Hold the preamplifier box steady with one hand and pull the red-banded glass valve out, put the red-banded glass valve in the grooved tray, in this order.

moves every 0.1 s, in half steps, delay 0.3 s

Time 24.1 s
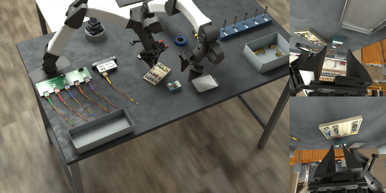C551 R516843572544583466558503581026 L553847559443576470545498411062

R491466508
R495472505
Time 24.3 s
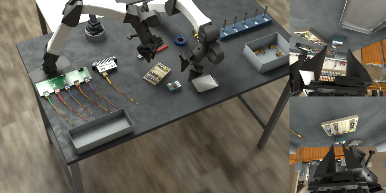C551 R513837574544583466558503581026 L553847559443576470545498411062

hold
hold
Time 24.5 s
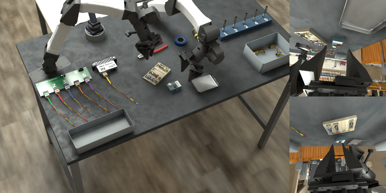C551 R511835575543583466558503581026 L553847559443576470545498411062

hold
hold
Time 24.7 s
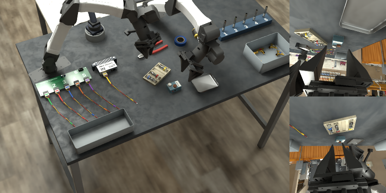C551 R510834576543583466558503581026 L553847559443576470545498411062

hold
hold
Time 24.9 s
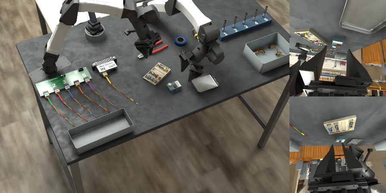C551 R510834576543583466558503581026 L553847559443576470545498411062

hold
R500480502
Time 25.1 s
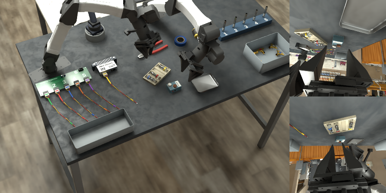C551 R510834576543583466558503581026 L553847559443576470545498411062

hold
hold
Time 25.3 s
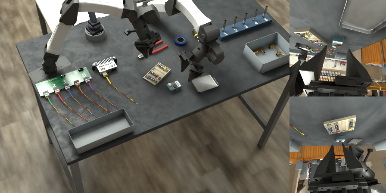C551 R510834576543583466558503581026 L553847559443576470545498411062

hold
hold
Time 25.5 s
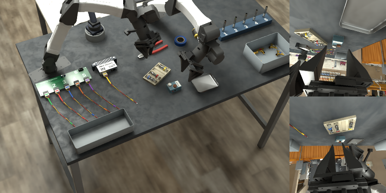C551 R510834576543583466558503581026 L553847559443576470545498411062

done
